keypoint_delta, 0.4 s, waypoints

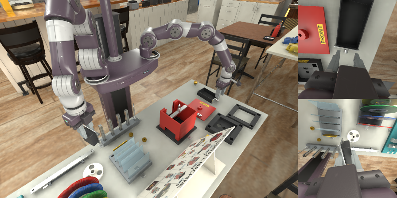R -256 489 390, 0 100 1, -52 0 -85, 26. L 484 698 867, 0 100 0, 80 0 60, 44. Base. Camera 772, -2 64 77, 100 2 0

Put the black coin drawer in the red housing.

R500499500487500479514500522 L500550492505499501496499497 B500500500
